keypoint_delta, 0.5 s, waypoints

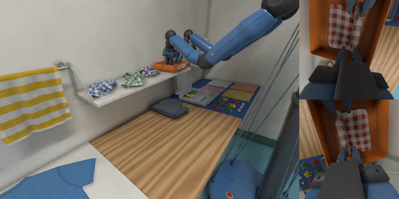R 224 209 1228, -39 92 -4, -71 -27 65, 22. L 145 209 1140, 1 92 39, 71 27 -65, 25. Base. Camera 1408, -3 41 91, 100 6 0

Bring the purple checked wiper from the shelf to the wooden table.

R508459500488498511490493510 L502459492487498511489492510 B500500500
